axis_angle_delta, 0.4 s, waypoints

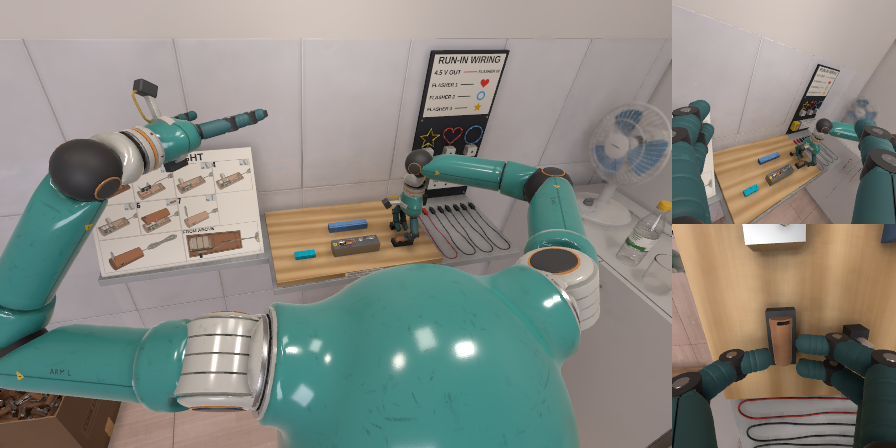R 542 -240 52, 1 0 -100, 100 1 1, 19, tips 0 -19 130, 12 18 131, -12 17 131. L 389 220 487, 76 -65 -7, -61 -74 29, 126, tips 0 75 145, 12 -74 147, -12 -74 147. Base. Camera -226 194 731, 76 -22 -61, -24 -97 5

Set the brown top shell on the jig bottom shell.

right position: -0.2 0.0 -2.0; gripper: 1.9; index: 0.0 0.0 0.0; middle: 0.0 0.0 0.0
left position: 0.0 0.0 0.0; rotation: 0.22 -0.59 0.78 0.3
base: 0.0 0.0 0.0
